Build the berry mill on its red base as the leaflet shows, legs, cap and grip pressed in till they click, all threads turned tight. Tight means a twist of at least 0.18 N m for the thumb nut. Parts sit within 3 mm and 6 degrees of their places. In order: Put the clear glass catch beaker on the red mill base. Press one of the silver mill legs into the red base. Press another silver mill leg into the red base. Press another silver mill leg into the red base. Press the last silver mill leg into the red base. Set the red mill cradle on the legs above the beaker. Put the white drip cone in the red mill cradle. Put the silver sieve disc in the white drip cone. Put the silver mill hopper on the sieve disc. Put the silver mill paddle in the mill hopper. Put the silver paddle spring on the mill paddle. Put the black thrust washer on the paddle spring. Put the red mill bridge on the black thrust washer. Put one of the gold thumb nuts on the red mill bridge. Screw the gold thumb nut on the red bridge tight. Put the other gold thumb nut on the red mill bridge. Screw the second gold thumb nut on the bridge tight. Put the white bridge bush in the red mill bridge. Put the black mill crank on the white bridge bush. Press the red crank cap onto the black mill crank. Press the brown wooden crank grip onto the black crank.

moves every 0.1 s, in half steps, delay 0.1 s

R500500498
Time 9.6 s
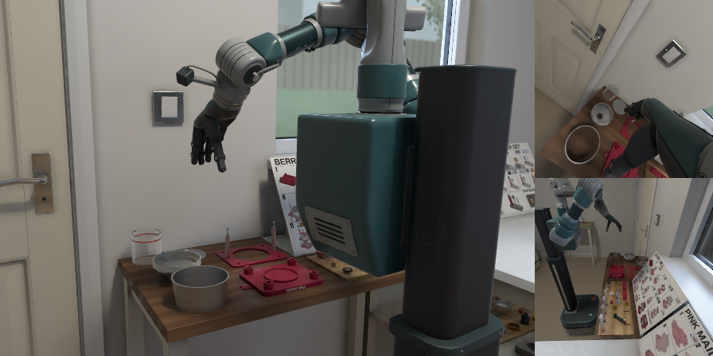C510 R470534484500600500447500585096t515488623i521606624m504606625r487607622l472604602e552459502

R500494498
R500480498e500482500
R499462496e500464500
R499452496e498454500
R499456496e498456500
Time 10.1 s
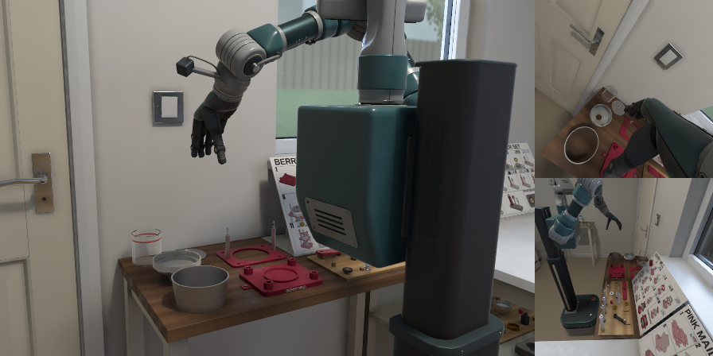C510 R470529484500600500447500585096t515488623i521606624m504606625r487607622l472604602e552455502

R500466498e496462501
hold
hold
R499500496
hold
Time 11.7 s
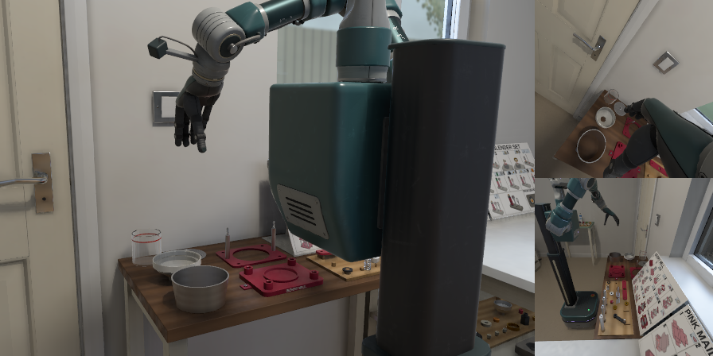C510 R462524474500600501452500588096t515488623i521606624m504606625r487607622l472604602e546448488

hold
hold
hold
hold
hold
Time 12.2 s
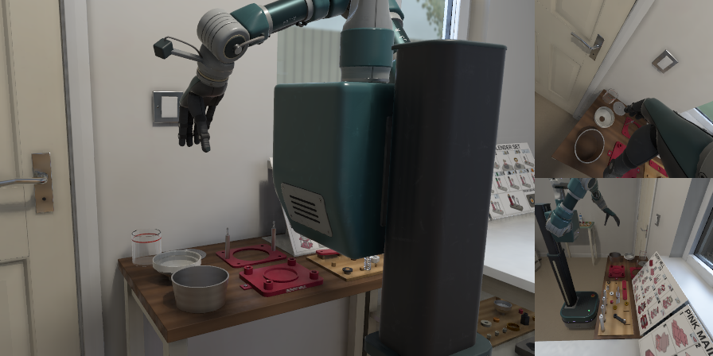C510 R464524476500600500452500588096t515488623i521606624m504606625r487607622l472604602e547448489

hold
R499500496
R498504490494502501500
R497508480486506504500e499504504
R495514470477510506500e501504506
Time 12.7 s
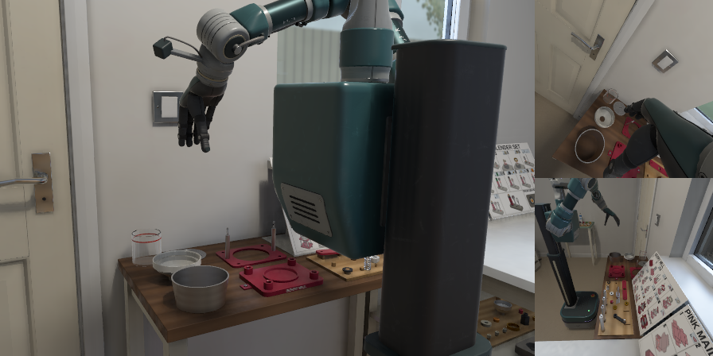C510 R464524476500600499452501588096t515488623i521606624m504606625r487607622l472604602e546448489

R496518460469514507500e499506508
R494520448459518509500e500510512
R490518439449524512500e501512516
R488514427439532512500e501514518
R485508419431540511500e501516520
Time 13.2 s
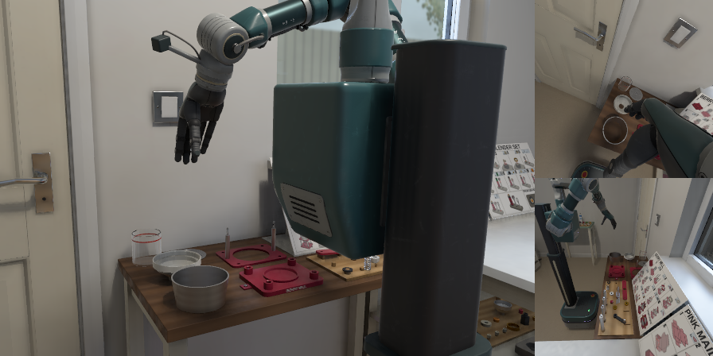C510 R462528464490595470464525590096t515488623i521606624m504606625r487607622l472604602e546450491

R481500416425546510500e499520520
R474486415416554507500e502522524
R469472420410562504500e502524526
R462460429403570499500e502526528
R456448442397576492500e500528528
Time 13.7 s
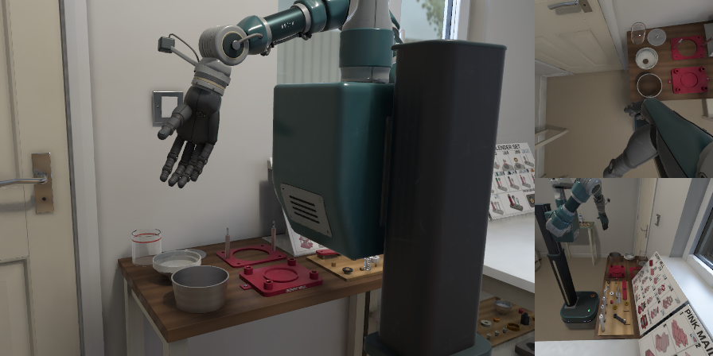C510 R455525442460556428495577563096t515488623i521606624m504606625r487607622l472604602e546454496

R451440459393580487500e501530530
R445436483388586481500e503532530
R442440507382588474500e503536532
R438448532380590471500e501540532
R432460555380590469500
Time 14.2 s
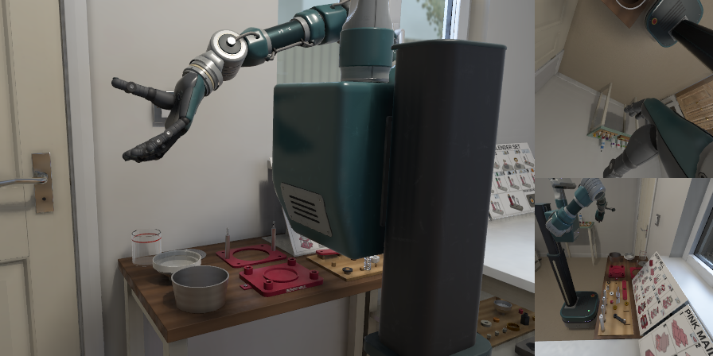C510 R440509436413501451519593467096t515488623i521606624m504606625r487607622l472604602e547460502

R431478574378592469500
R435498589378592469500
R449520599380590469500e483558531
R464540603382590470500e484556527
R480558602384590472500e486556525
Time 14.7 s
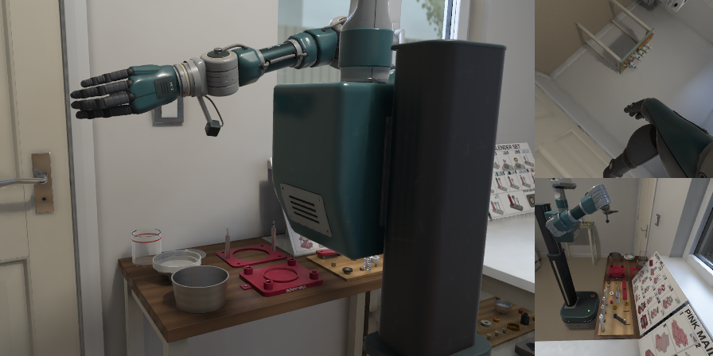C510 R424506458405516527475513404096t515488623i521606624m504606625r487607622l472604602e543472509

R495574596388588473500e487556522
R510586588397586476500e489554520
R524592577405586477500e488552516
R534596563415584477500e488548514
R543594552426580477500e490544512
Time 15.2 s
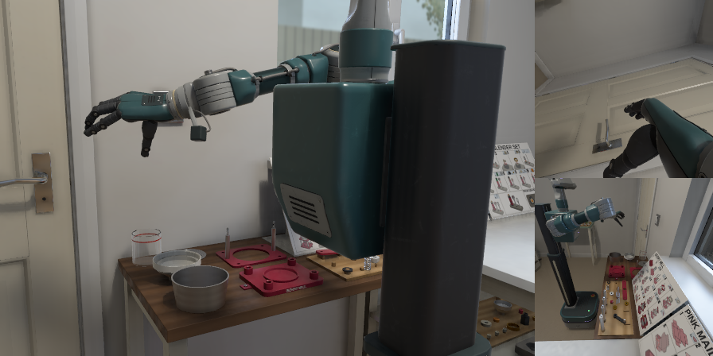C510 R426527483446572544416457468096t515488623i521606624m504606625r487607622l472604602e541485514

R549590539434576478500e491540509
R553584530444572479500
R554574520454566479500
R553564512462558480500
R548554507471550482500
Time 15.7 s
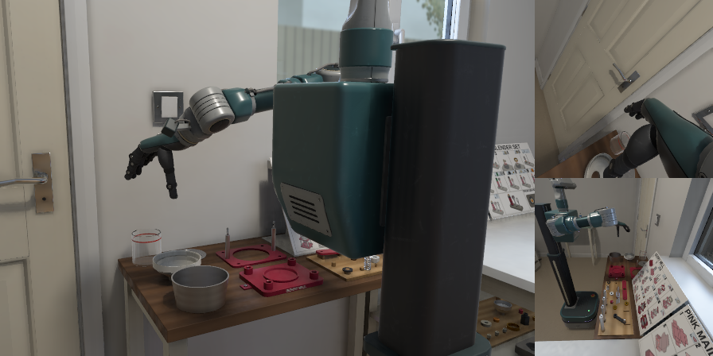C510 R440550492483597518415476546096t515488623i521606624m504606625r487607622l472604602e539496517

R543544503477542483500
R535534501484534486500
R526524498488526490500
R516516497493516493500
R508506497
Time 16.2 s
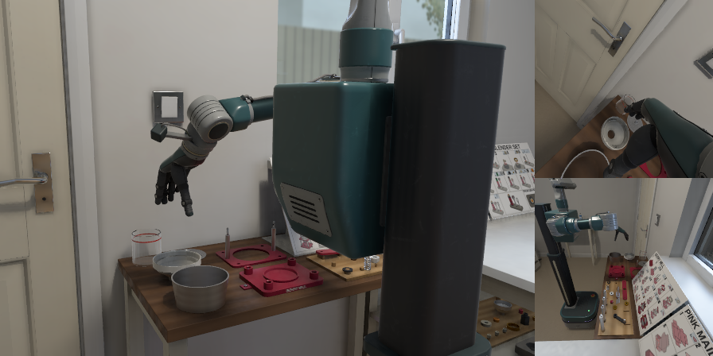C510 R451560493498600502435498576096t515488623i521606624m504606625r487607622l472604602e538501518

R502500498500502498500
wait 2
R499500496
hold
Rr500499500
Ri501500500m501500500r500480501l501492504
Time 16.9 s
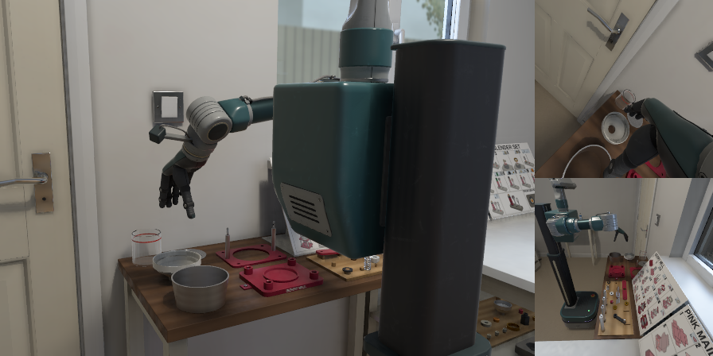C510 R452561493500600500437500578096t515488623i521606624m504606625r487607622l472604602e538502518

Ri502500500m502500500r501448487l503463506
Rr502437457l507439486
Ri502500500r502456447l507445457
Rr502484459l505472452
Rr501498486l501496471
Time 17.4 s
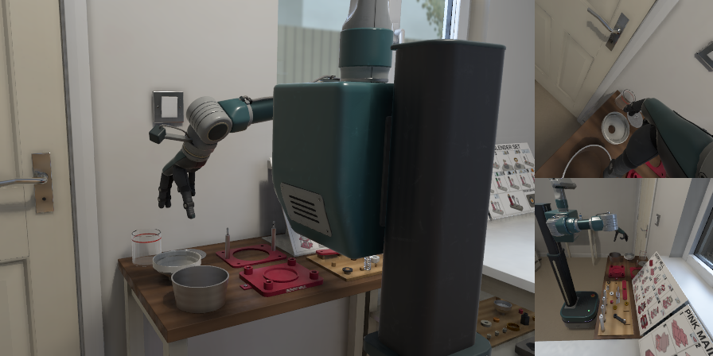C510 R452561493500600500437500578096t515488623i523605624m506606625r489540576l480539578e537502518

Rr500500498l500501491
R496502503500498500500t500502501i500494501m500497500r500500497l500500497
R482512525504490497500t500505501i500493501m500495500
R464524552508482497500l500500499e498510500
R451532573509474494500t500505501m500495500
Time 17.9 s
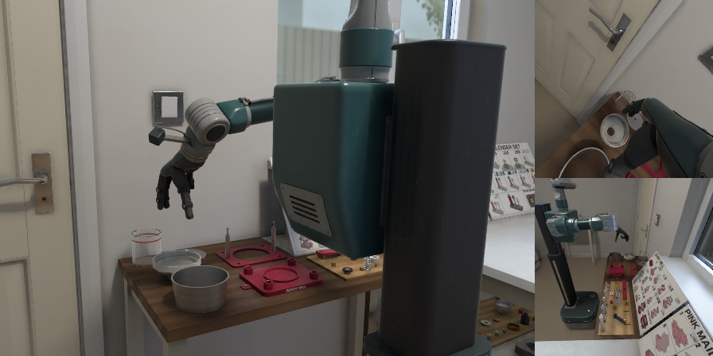C510 R450562496501600502434499575095t515491624i524599625m506603625r490540567l479539559e538502518

R448536579511472494500t500507501i500498500m500498500
R448538581511470494500t500502500i500501500m500498500
R446538580511470494500i500501500e483524495
R446536581511470494500e472524490
R446536580513472494500e470526487
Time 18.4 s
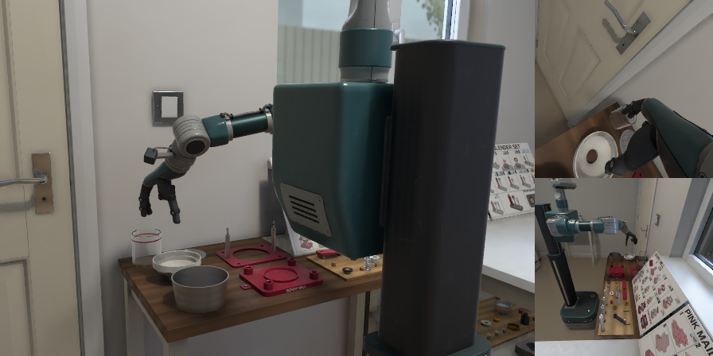C510 R437572517506599511417499556089t515496624i524599625m506599625r490540566l479539559e535507517

R446536581514472496500e463534484
R448538579512470496500e460538480
R451536577512472496500e453542475
R456532568510476496500
R467532548508482497500
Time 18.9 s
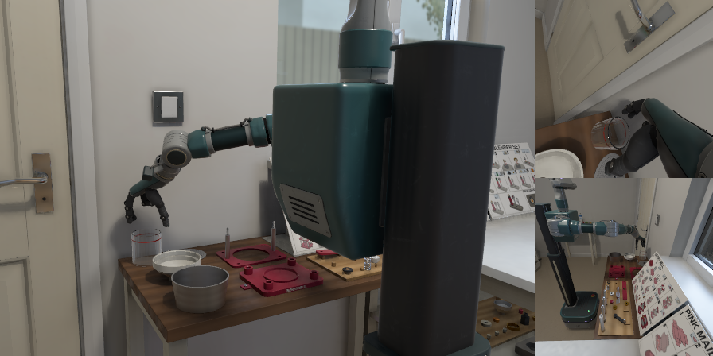C510 R424581538507597522406499535089t515495624i524599625m506599625r490540566l479539559e526515513

R480534527506488499500e470548476
R491524509e484536486
Re495520495
hold
hold
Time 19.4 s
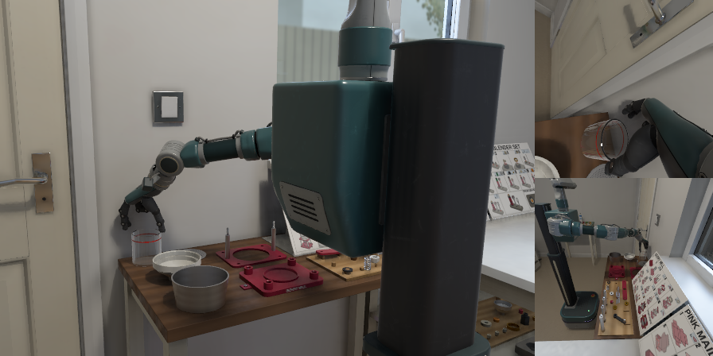C510 R420586544507597525404500527089t515495624i524599625m506599625r490540566l479539559e520523508

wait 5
R501498496
hold
hold
hold
R506512499500500498500
R508526501e499532494
R506532499e499540492
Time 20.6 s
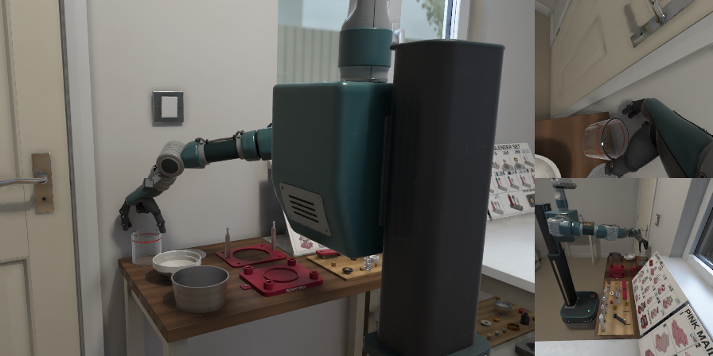C510 R421587544507597525404500528089t515495624i524599625m506599625r490540566l479539559e520524508

R504528499502500500500e499534492
R502516498
hold
R501500496500500500500
hold
hold
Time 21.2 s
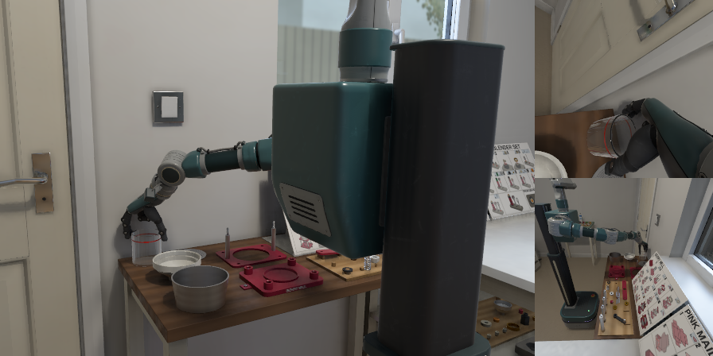C510 R421592544508596526404500527089t515495624i524599625m506599625r490540566l479539559e520530507

Rt500506500i500494500m500494500
R500498498i500490500m500489500
Rt500506500i500495500m500495500
Rt500506500i500496500m501495500
Ri500499500m500499500
Rt500510501i500495501m500495500r500501498l500500498
Rt500516500i499492500m500492499r500500497
Rt500516500m500491499r500500497l501500497
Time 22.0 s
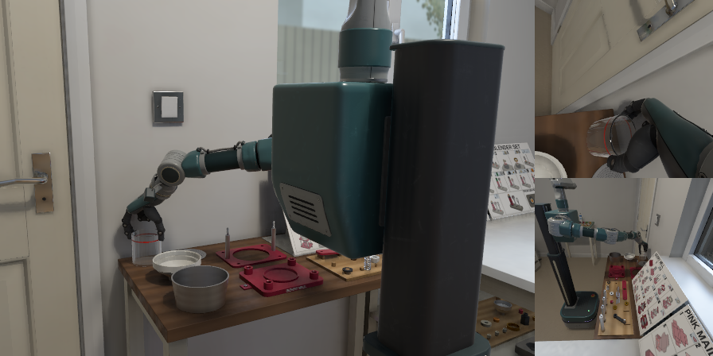C510 R421592544508596526404500527072t515504624i524590626m506591625r490540566l479539559e520530507

R502498498i499492500r500500497l501501497
Rr500500497
Rt500513500i500494500m500493500r500500497l500500498
Rt500511500m500494500r500500497l500500498
Ri500495500l500500498
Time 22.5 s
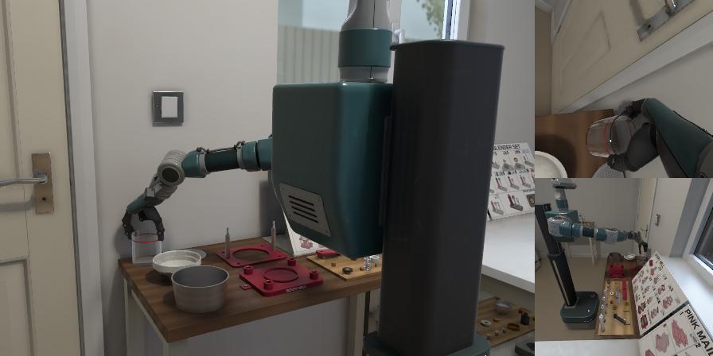C510 R421592544508596525404500527070t515505625i524589625m506590625r490540560l479540554e520530507

Rt500510500r500501497l500501498
R501484496l500501498
R501460496t500509500i499496500m500495499
R511432494500498500500r500501499l500501499
R530412487500496500500m500495500l500501499
R555418479500494500500t500509500r499501499
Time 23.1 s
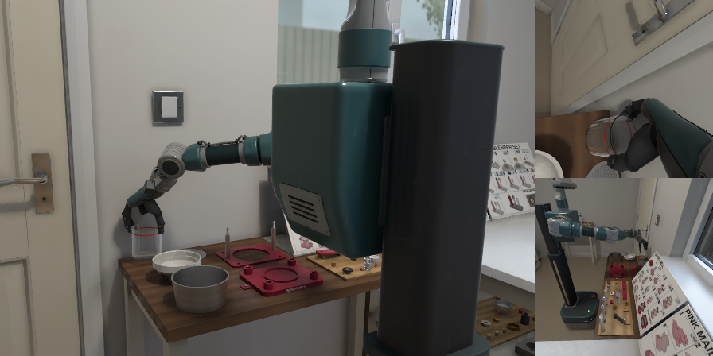C510 R422586544508596526404500527070t515505625i524589625m506590625r490541557l478541552e522526509

R582444471500490500500r499501499e593466550
R600474466500488500500t500508500e609478547
R608490465500486500500r500502499
R607498463500486498500m500496499
R607502461498486498500
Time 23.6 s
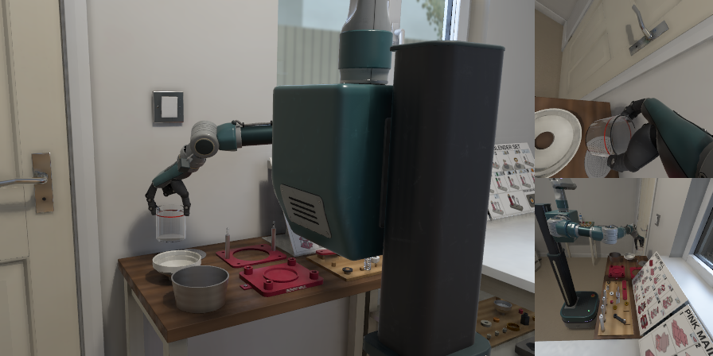C510 R442574537505596527402499519070t515504625i524589625m506590626r490542556l478542551e546519521

R607504461498486498500
R607504461500486498500t500508500i500497500m500496500
R607502461500486498500r500499501e607492499
R605504461500486498500t500507500
R605502463500486498500l500500501
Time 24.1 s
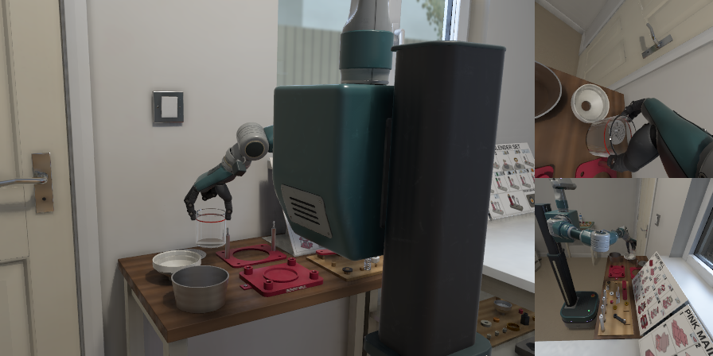C510 R469575528502596527400500507071t515505625i524590625m506590625r490543556l478542551e574519524

R607506463498488498500
R607504463498488498500m500496500
R607504461500486498500t500506500r500500501
R600508464500486498500m500497500l501499501
R590518467500488498500
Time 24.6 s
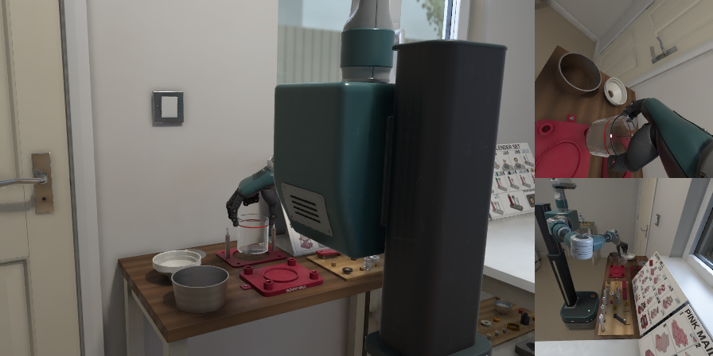C510 R496575519499596527400500495071t515504624i524589625m506590625r490542557l478542552e601518518

R567532475500492500500t500506500i499498500
R538544484500494500500t500505500r500500501e537508476
R513538494l500500501e513504492
R502520498r500499501
Rm500498500r500499501
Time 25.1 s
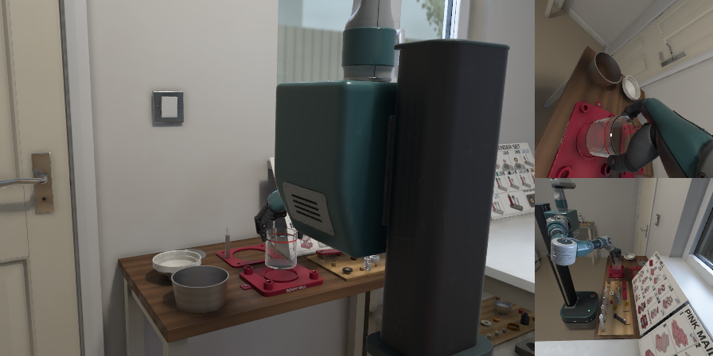C510 R510583514497596527401500488071t515504624i523590625m506590625r490542558l478541553e615519510

R499498496t499504501l501500501
R499498496r500500501
Rt499504500
Rt500508500i500497501m500496500
Rt500514499i500494500m500493499r500500499l500500499
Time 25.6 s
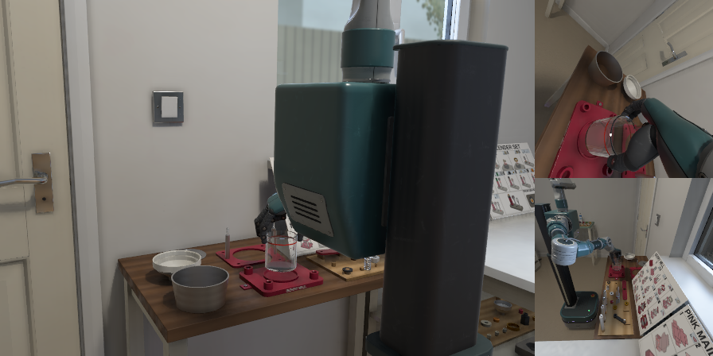C510 R510584514497596526401500488071t515504625i523589625m506590626r490542560l479541554e615519510

Rt500516499i500492500m500492499r500501498l500500498
Rt500514500i500493500r500501497
Rt500511500i499494500m500494499l500501498
Rt500508500i499496500m500495499r499501498
Rt500506500i499497500m500497500
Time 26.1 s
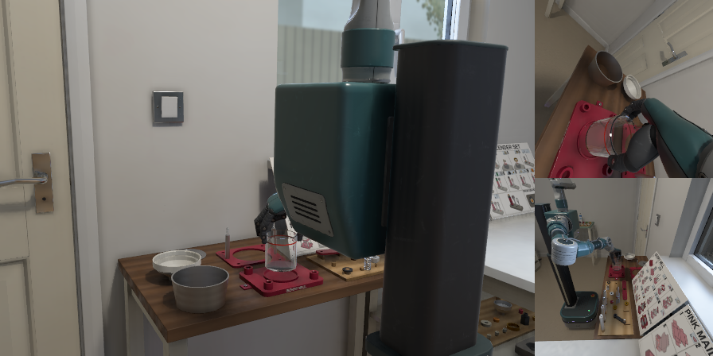C510 R510584514497596526401500488070t515505624i524589625m506590625r490542557l479541552e615519510

Rt500505500i500498500r500500501l500500501
R498500498t500504500i500499500m501498500r500499502l501499502
Rt500503500r500499503l501499503
R497498496r500499503
Rm500498500r500499503l500499502
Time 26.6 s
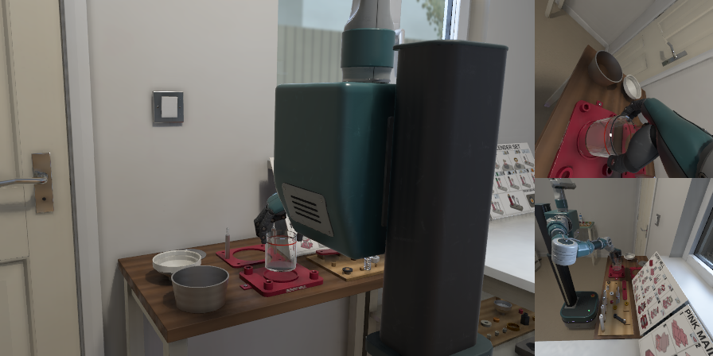C510 R510584515497596526401500488071t515504624i524589625m507590625r490542559l479541553e615520510

Rl500499502
R500500498
R500512498502500500500r500500501
R502526498504500501500
R500528498
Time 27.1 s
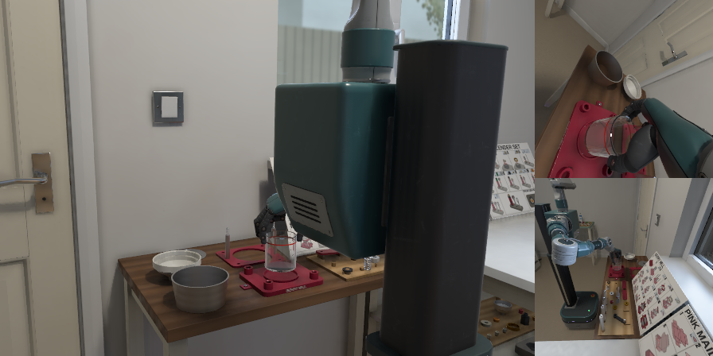C510 R510585515497596527401500488072t515504624i524589625m507590625r490541562l478540556e615520510

R500520498
R500512498
R499508496
R499504496
hold
